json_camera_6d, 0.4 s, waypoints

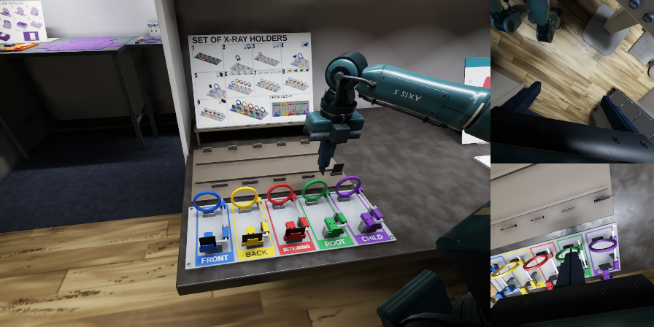R 188 -5 566, 0 80 61, 99 -6 8, 0. L -455 207 97, 0 80 60, -87 29 -39, 110. Base. Head -29 37. Camera 466, 0 -80 -60
{"right": {"position": [0.188, -0.005, 0.566], "rotation": [-0.105, -0.602, 0.792, 0.995, -0.064, 0.083], "gripper": 0.000}, "left": {"position": [-0.455, 0.207, 0.097], "rotation": [0.487, 0.527, -0.697, -0.874, 0.294, -0.388], "gripper": 0.110}, "base": [0.000, 0.000, 0.000], "head": [-0.506, 0.647]}

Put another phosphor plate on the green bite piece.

{"right": {"position": [0.187, 0.019, 0.531], "rotation": [-0.733, -0.405, 0.546, 0.680, -0.446, 0.583], "gripper": 0.000}, "left": {"position": [-0.455, 0.207, 0.097], "rotation": [0.486, 0.527, -0.697, -0.874, 0.294, -0.388], "gripper": 0.110}, "base": [0.000, 0.000, 0.000], "head": [-0.504, 0.647]}
